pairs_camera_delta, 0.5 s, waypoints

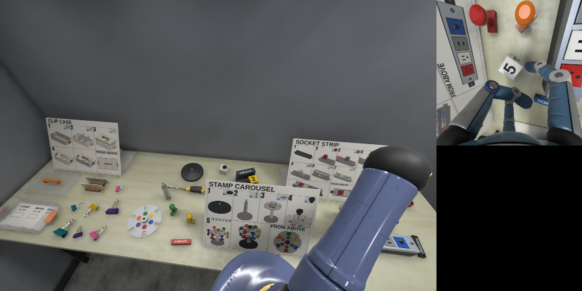R 600 291 785, 16 56 81, -60 71 -37, 55, tips 0 28 102, 34 20 147, -34 19 147. Base. Camera 821, 0 -73 -68

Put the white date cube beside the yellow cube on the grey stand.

position x=+6 y=+23 z=+25 rotation rx=+0.2 ry=+0.0 rz=-0.1 grip=+1 thumb thumb_x=+0 thumb_y=+0 thumb_z=-1 index index_x=+1 index_y=+0 index_z=+1 middle middle_x=-1 middle_y=+0 middle_z=+0 | base forward=+0 left=+1 turn_left=+0.0
